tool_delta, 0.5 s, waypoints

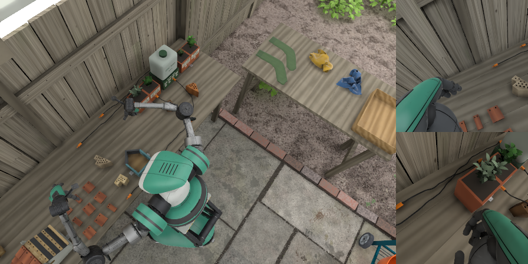R -344 1528 800, -34 88 -32, 26 41 87, 17, tips 17 24 106, 17 69 107, 6 44 74, -10 40 66, -22 39 60. L -546 1371 277, 14 97 18, 81 -1 -58, 96, tips 15 12 123, 21 -106 124, 4 -106 125, -13 -107 122, -28 -104 102. Base. Camera 1678, 7 91 42, 100 -8 0

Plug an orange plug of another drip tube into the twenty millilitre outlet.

R500499499501500500501t500499500i499501500m500500500r500500500l500500500 L500501500501499500500 B488565639
